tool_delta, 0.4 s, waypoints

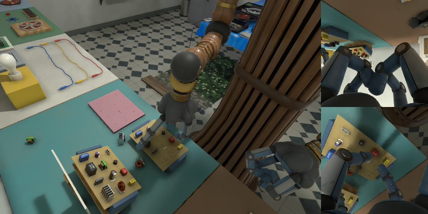R 83 547 432, 0 100 4, 57 3 -82, 26, tips 0 -23 179, 146 0 157, 0 23 179, -146 0 158. L 283 516 223, -76 63 -17, 59 54 -59, 0, tips 0 5 97, 6 -5 109, 0 -13 126, -9 4 120. Base. Camera 652, 4 70 71, 100 -6 0

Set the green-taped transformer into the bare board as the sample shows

R501499467500500500501t500501499i500500500m500500500r500500500 L500500500500500500500t500504564i504503419m500502400r495494403 B500500500
